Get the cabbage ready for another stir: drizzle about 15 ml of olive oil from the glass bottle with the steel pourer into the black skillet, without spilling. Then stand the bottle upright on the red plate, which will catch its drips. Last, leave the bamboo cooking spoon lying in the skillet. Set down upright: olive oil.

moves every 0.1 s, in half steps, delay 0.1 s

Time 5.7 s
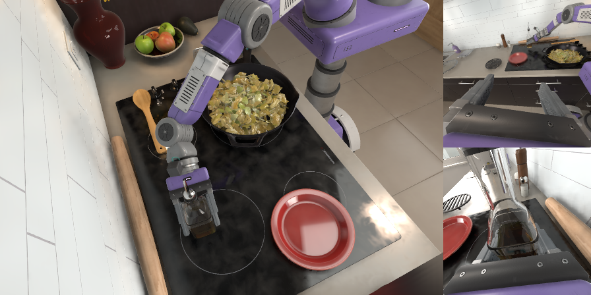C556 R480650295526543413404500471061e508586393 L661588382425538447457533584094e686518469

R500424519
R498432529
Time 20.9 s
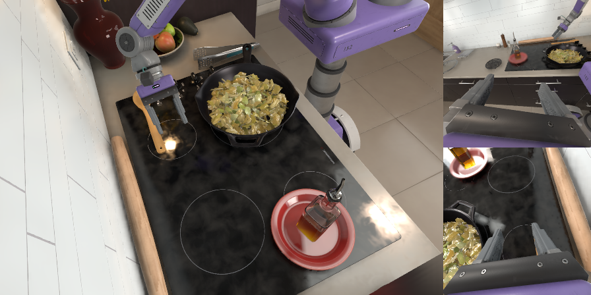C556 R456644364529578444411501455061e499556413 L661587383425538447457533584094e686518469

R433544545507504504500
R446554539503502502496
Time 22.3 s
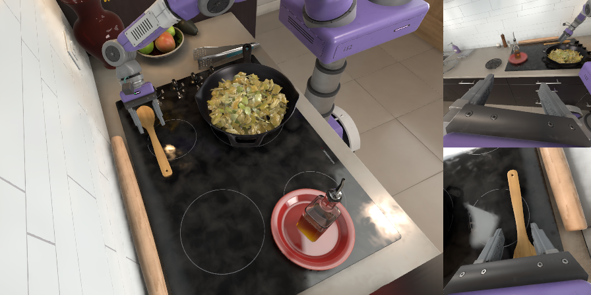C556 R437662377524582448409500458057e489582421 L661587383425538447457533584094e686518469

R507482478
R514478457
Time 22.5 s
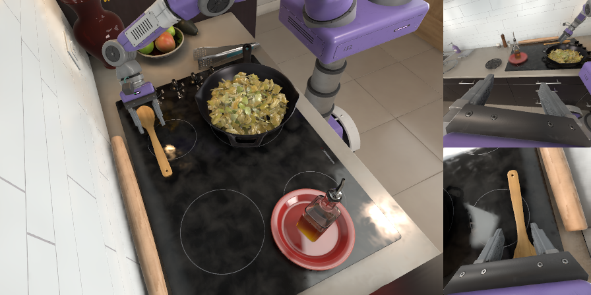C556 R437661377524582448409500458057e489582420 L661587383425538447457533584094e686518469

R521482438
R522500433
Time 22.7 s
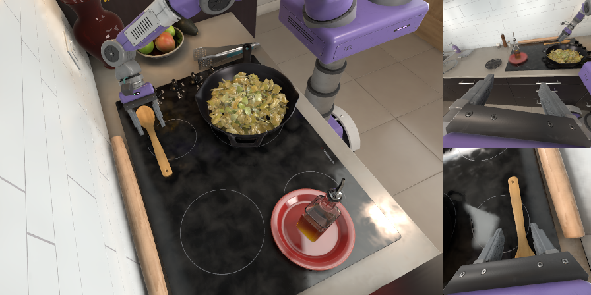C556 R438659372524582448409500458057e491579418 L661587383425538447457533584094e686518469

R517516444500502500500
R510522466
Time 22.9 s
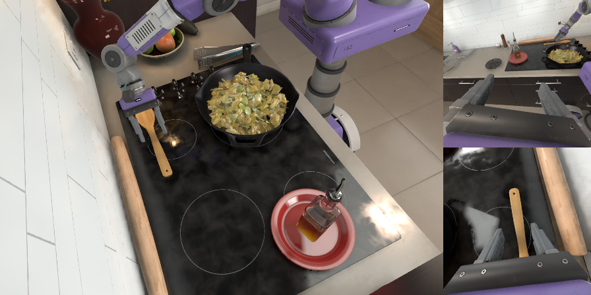C556 R441658365524582448409500458057e492579415 L661587383425538447457533584094e686518469

R505516484
R503508495
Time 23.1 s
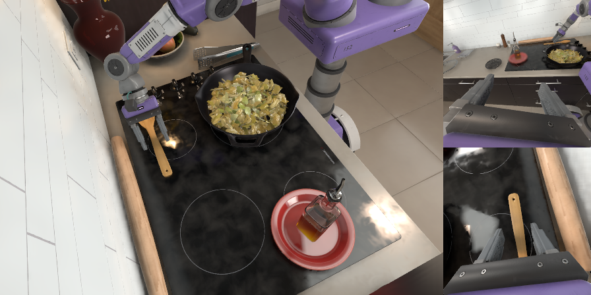C556 R442661361524582448409500459057e493582413 L661587382425538447457533584094e686518469

hold
hold
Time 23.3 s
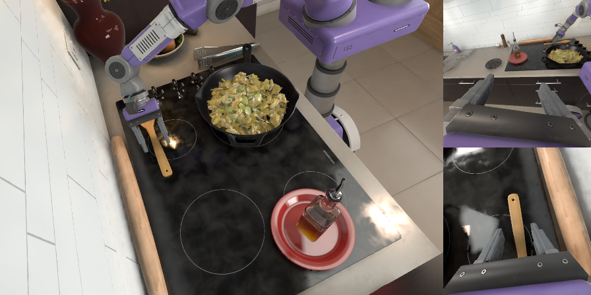C556 R443662360523582447409500459057e493582413 L661587383425538447457533584094e686518469

hold
R499504497500500500497
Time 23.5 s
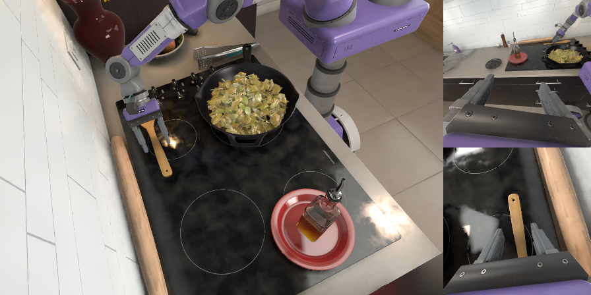C556 R443662360523582447409500459057e493582413 L661587383425538447457533584094e686518469

R502508494500500500492
R504514491
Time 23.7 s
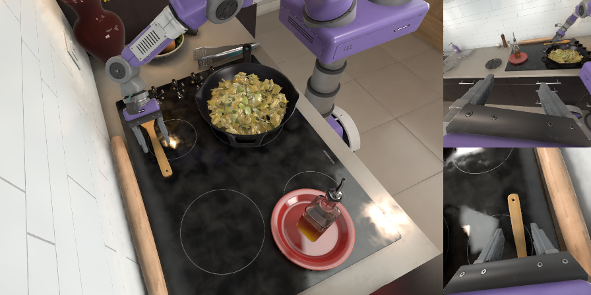C556 R443662360523582447409500459057e493583413 L661587383425538447457533584094e686518469

R503514488500500500489
R505512489
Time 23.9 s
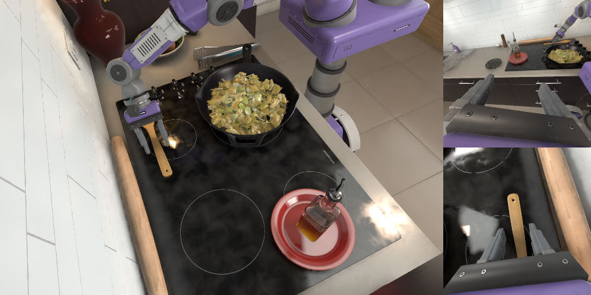C556 R443664359524582447409500459049e493584412 L661587383425538447457533584094e686518469

R503510492
hold
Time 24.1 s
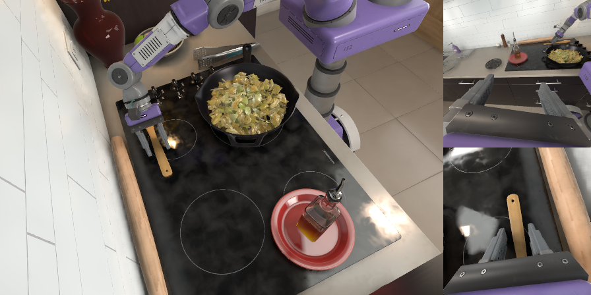C556 R443665358523582448409500459046e493585412 L661587383425538447457533584094e686518469

R503508495500500500460
R502508494500500500460
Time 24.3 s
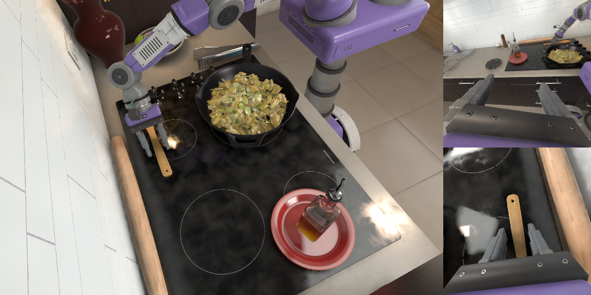C556 R443665358524582448409500459046e493586412 L661587383425538447457533584094e686518469

R500508496500500500468
hold
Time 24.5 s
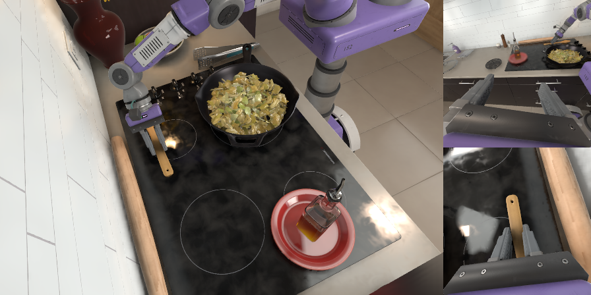C556 R444665357523582448409500459024e494586412 L661587383425538447457533584094e686518469

R500504500
R500490500
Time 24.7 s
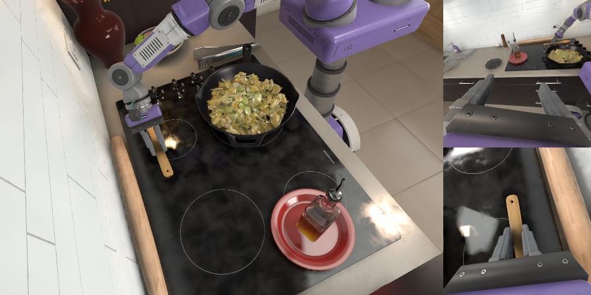C556 R444665357524582448409500459023e494586412 L661587383425538447457533584094e686518469

R502470501
R510438506
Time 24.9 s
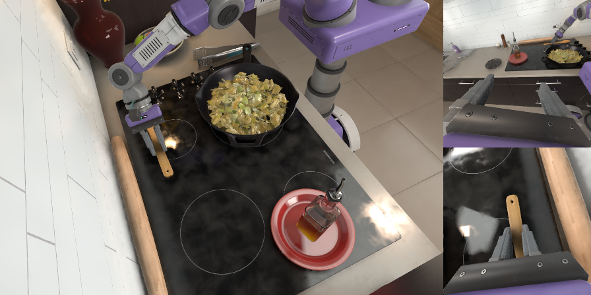C556 R444664357524582448409500459023e494585411 L661587383425538447457533584094e686518469

R520420513
R526432515
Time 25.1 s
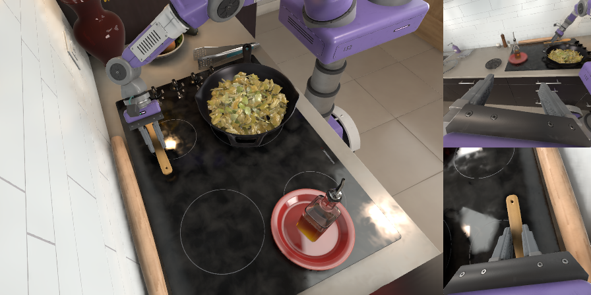C556 R445658357523582447409500459023e494577411 L661587382425538447457533584094e686518469

R523460512
R513482506
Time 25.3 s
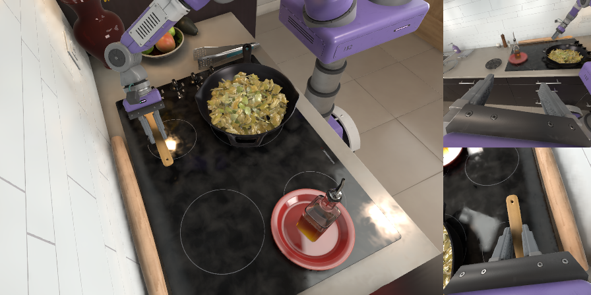C556 R447650359523582447409499459023e497567410 L661587383425538447457533584094e686518469

R503494502
hold
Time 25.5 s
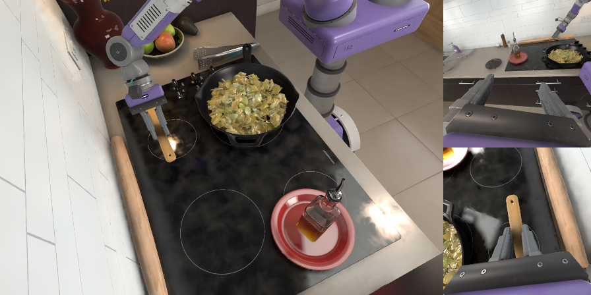C556 R449648360523582448409500459023e498563411 L661587383425538447457533584094e686518469

hold
R512494503
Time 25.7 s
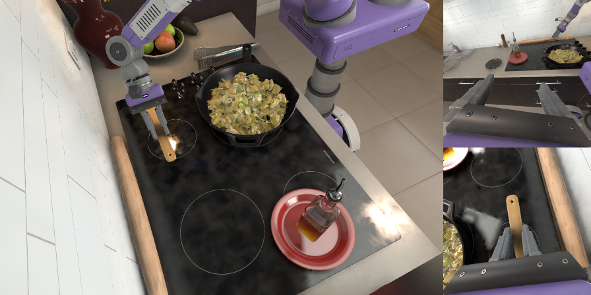C556 R449648360524582448409500459023e498563411 L661587383425538447457533584094e686518469

R528486504498500499500
R551474506
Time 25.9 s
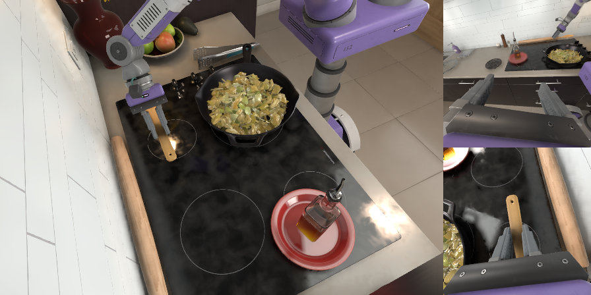C556 R450648360524582448409500459023e498562411 L661587383425538447457533584094e686518469

R572468513498500499500
R587468516497500498500e543416506
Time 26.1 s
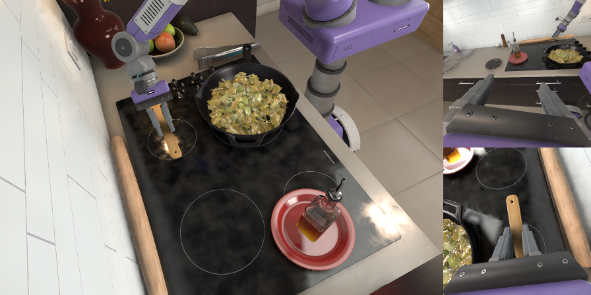C556 R455645361524581447409500459023e501555411 L661587383425538447457533584094e686518469

R596472517497498498500e546422510
R601480517497498498500
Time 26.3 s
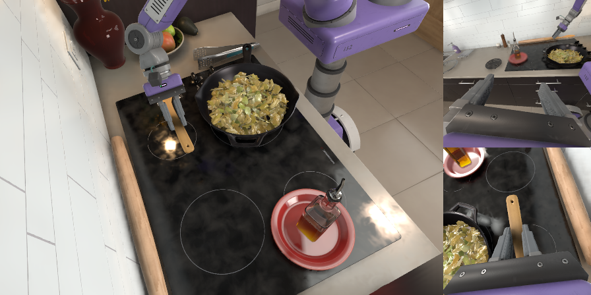C556 R465642363524580445409500459023e505546412 L661587383425538447457533584094e686518469

R603488517495500497500
R602494518495500497500
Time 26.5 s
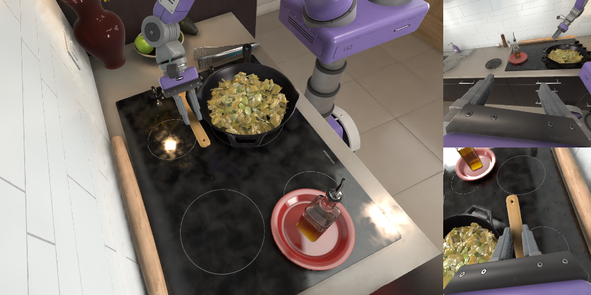C556 R476639365524579444409499459023e510538414 L661588383425538447457533584094e686518469

R602498518497498498500
R603500517497498498500
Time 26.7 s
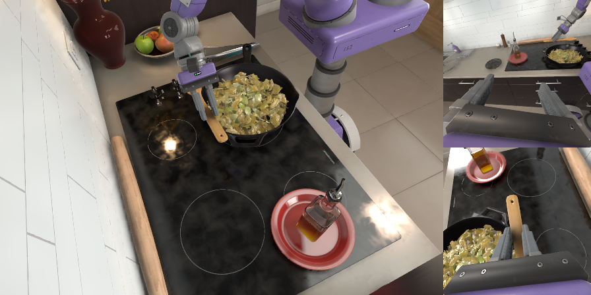C556 R487638367525578442409499459023e514532416 L661587383425538447457533584094e686518469

R601502517495500497500
R596508517
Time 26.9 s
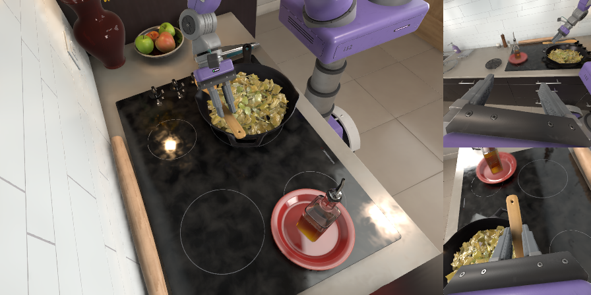C556 R498638369526577441409499459023e517528419 L661587383425538447457533584094e686518469

R588518514498498496500
R569534511
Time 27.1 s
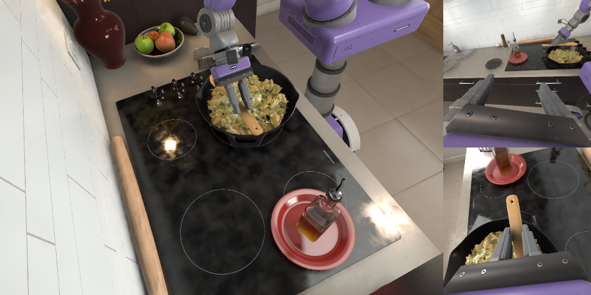C556 R509639371526576440409499459023e519526420 L661587383425538447457533584094e686518469

R547548509498500499500
R527546506
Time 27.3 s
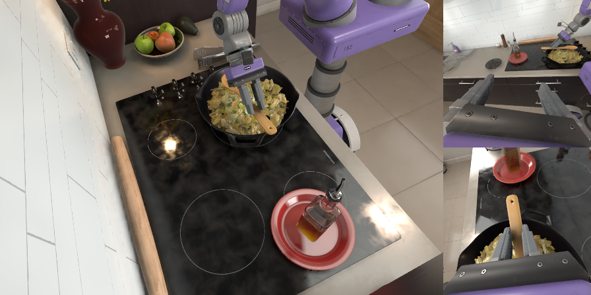C556 R517643372527575440409500459023e518527419 L661587383425538447457533584094e686518469

R514538504
R506524502
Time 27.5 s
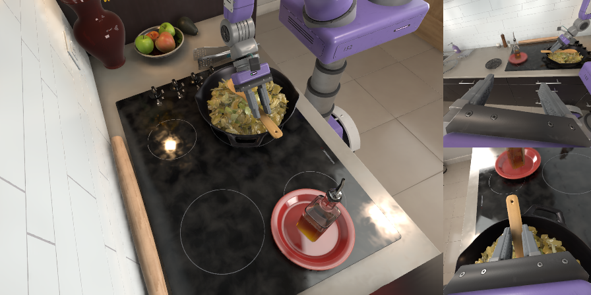C556 R520648373527575439409500459023e516530416 L661587382425538447457533584094e686518469

R503510499
hold
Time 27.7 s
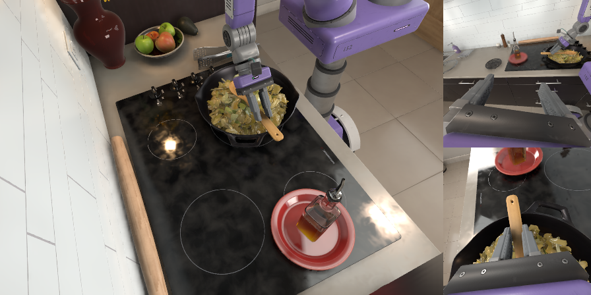C556 R521651373527575439409500459023e515533414 L661587383425538447457533584094e686518469

R500502500
hold
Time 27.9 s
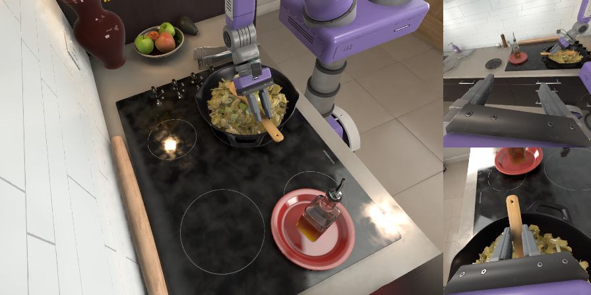C556 R521651373527575439409500459023e514533414 L661587383425538447457533584094e686518469

hold
hold
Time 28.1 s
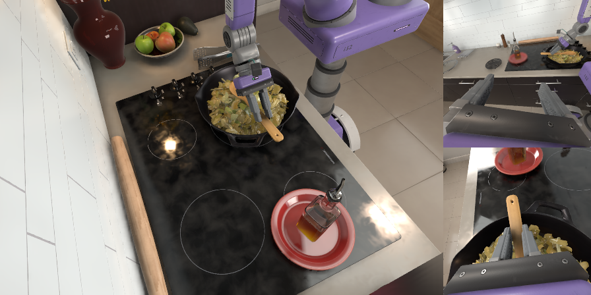C556 R521651373527574439409500459023e514533414 L661587383425538447457533584094e686518469

R500500500500500500519
hold
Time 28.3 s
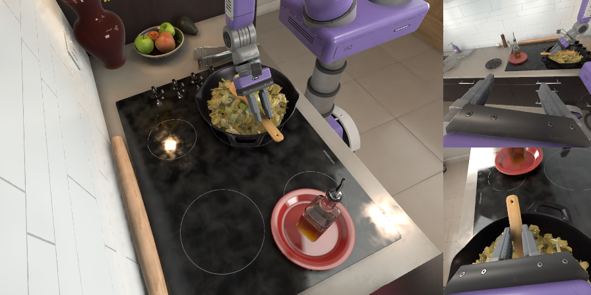C556 R521651373527574439409500459023e514533414 L661587383425538447457533584094e686518469

hold
hold
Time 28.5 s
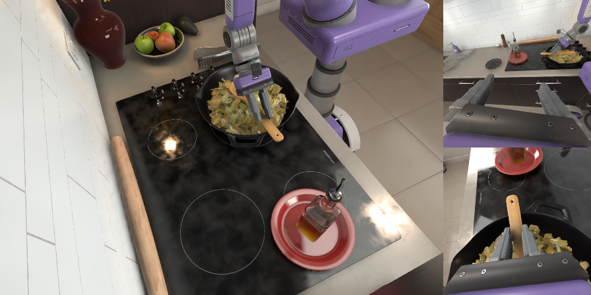C556 R521651373527574439409500459026e514533414 L661587383425538447457533584094e686518469

hold
hold
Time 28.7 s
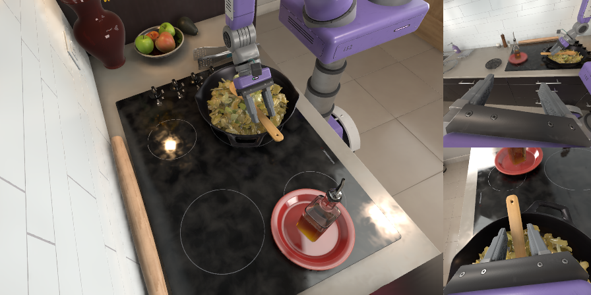C556 R521651373527574439409500459042e514533414 L661587383425538447457533584094e686518469

R500496500500500500504
R499484502
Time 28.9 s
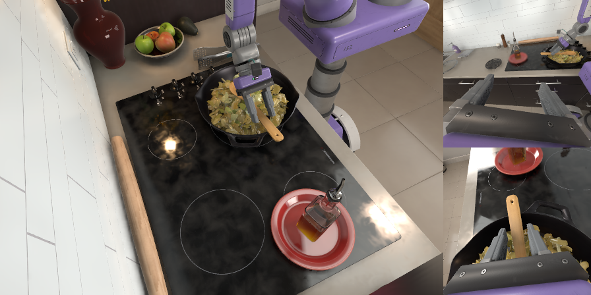C556 R521651373527574439409500459042e514533414 L661587383425538447457533584094e686518469

R498464503500500500511
R495440504
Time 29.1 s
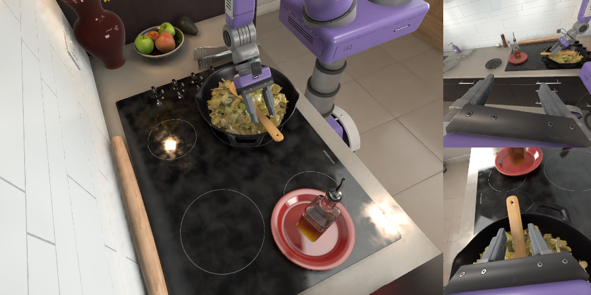C556 R521650373527574439409500459046e515532415 L661587383425538447457533584094e686518469

R492422497502500501517
R488414482
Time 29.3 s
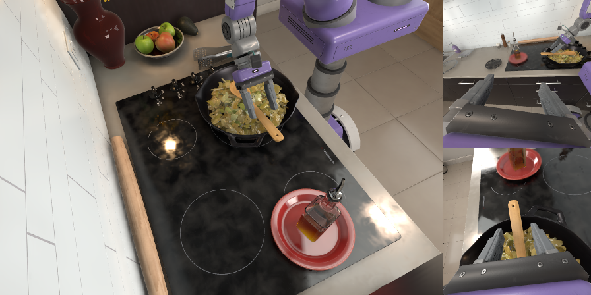C556 R521643374527574439409500459057e518527419 L661587382425538447457533584094e686518469

R483414470500500500517
R481422464
